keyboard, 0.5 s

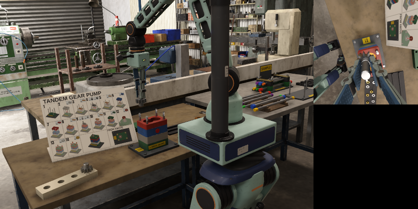R -91 326 1336, 0 100 0, -58 0 81, 21. Base. Camera 608, -1 27 96, 100 5 0

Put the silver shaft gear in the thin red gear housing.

> d26 f39 w26 e1 x10
